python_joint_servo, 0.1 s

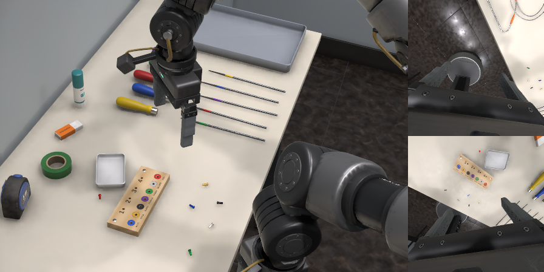R joints -35 125 20 117 -60 16 137, 419 -475 1006, 0 0 -100, 0 -100 0, 110. L joints 114 -14 -117 92 -57 22 -163, 452 -72 970, 0 0 -100, 0 -100 0, 110. Torso joints 738. Camera 803 334 1788, -36 -64 -67, -90 43 6
right.servo_j([-0.603, 2.175, 0.348, 2.036, -1.046, 0.286, 2.399])
right.gripper.move(0.110)
left.servo_j([1.984, -0.236, -2.034, 1.606, -0.994, 0.382, -2.853])
left.gripper.move(0.110)
torso.move(0.738)

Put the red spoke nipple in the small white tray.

right.servo_j([-0.593, 2.176, 0.348, 2.036, -1.053, 0.295, 2.399])
left.servo_j([1.991, -0.234, -2.028, 1.607, -0.998, 0.389, -2.854])
torso.move(0.712)
